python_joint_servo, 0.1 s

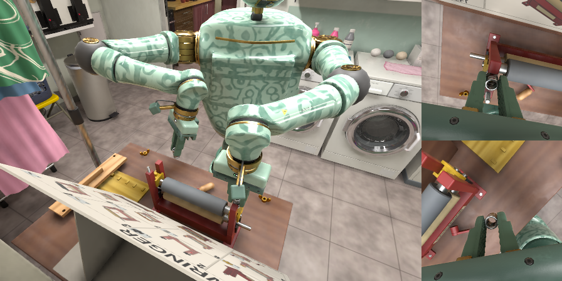R joints 107 47 -104 133 119 -116 1, 380 -221 163, 16 -25 -96, -84 -55 0, 18. L joints 102 -3 -96 55 131 -106 -109, 554 -29 182, 1 0 -100, -34 -94 0, 18. Torso joints 337. Base. Camera 868 -64 619, -77 -8 -64, -11 99 1
right.servo_j([1.867, 0.816, -1.817, 2.324, 2.069, -2.016, 0.019])
right.gripper.move(0.018)
left.servo_j([1.773, -0.044, -1.674, 0.965, 2.279, -1.843, -1.904])
left.gripper.move(0.018)
torso.move(0.337)
base.move(0.000, 0.000, 0.000)

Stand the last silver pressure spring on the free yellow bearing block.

right.servo_j([1.883, 0.873, -1.663, 2.250, 2.136, -2.081, -0.359])
right.gripper.move(0.001)
left.servo_j([1.753, -0.041, -1.678, 0.970, 2.253, -1.822, -1.911])
left.gripper.move(0.001)
